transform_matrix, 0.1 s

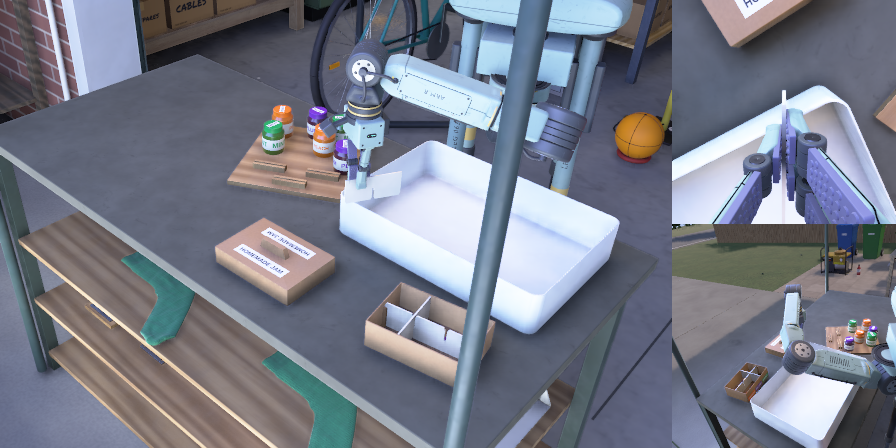R 608 -253 166, 0 -1 -100, -79 -61 0, 2. Base. Camera 1828 72 957, -78 -24 -58, -31 95 3
matrix: 0.607 -0.794 0.000 0.608 -0.794 -0.607 -0.008 -0.253 0.006 0.005 -1.000 0.166; gripper: 0.002
base: 0.000 0.000 0.000

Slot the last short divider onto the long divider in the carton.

matrix: 0.673 -0.739 0.003 0.649 -0.739 -0.673 -0.006 -0.219 0.006 0.002 -1.000 0.166; gripper: 0.000
